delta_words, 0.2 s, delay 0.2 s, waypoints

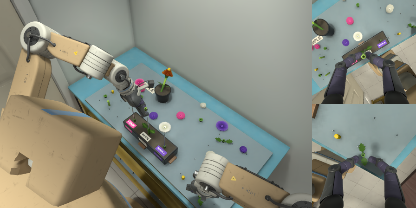R 134 855 272, 5 98 17, 96 0 -28, 22, tips 0 -20 146, 0 19 147. L -66 694 530, 32 94 8, 25 0 -97, 5, tips 0 11 146, 0 -11 147. Base. Camera 917, -3 78 63, 100 4 0

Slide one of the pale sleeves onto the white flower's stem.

R left 1 down 1 ccw 1 open 1t500499501i500500500 L right 3 down 5 near 4 cw 1 close 5t500495498i500505498 B501500500
